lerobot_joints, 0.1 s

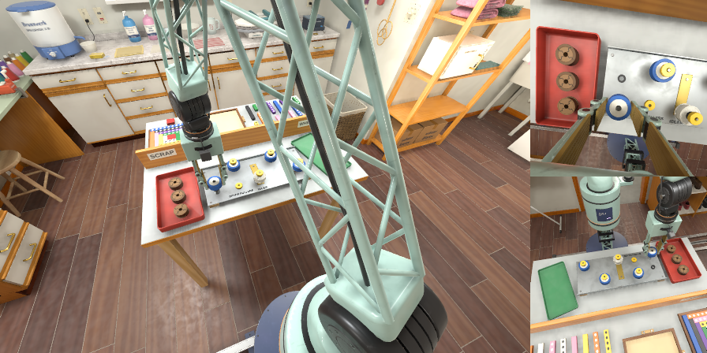R joints -20 33 125 0 23 20, 606 205 76, 0 0 -100, 0 -100 0, 56. Torso joints 143. Camera 53 184 707, 61 -22 -76, -33 -94 0
{"j1.pos": -19.6, "j2.pos": 32.7, "j3.pos": 124.7, "j4.pos": 0.0, "j5.pos": 22.6, "j6.pos": 19.7, "grip.pos": 32, "t1.pos": 143.0}

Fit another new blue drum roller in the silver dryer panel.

{"j1.pos": -19.6, "j2.pos": 32.8, "j3.pos": 124.7, "j4.pos": 0.0, "j5.pos": 22.5, "j6.pos": 19.7, "grip.pos": 24, "t1.pos": 143.0}
